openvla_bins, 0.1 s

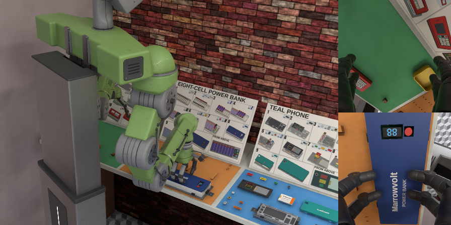R 59 266 1710, -2 89 46, -51 39 -77, 48, tips 19 -36 135, 18 29 134, -18 28 133, -18 -30 135. L -277 6 2026, -4 90 44, 96 -10 27, 126, tips 18 74 147, 18 -74 147, -18 -74 147, -18 74 147. Base. Camera 1029, 4 -89 -45

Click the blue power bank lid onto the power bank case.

128 128 128 127 128 128 122 128 127 129 128 129 128 128 129 128 128 128 128 128 128 128 128 128 128 255 128 128 128 128 128 128 128 128 128 128 128 128 128 128 128
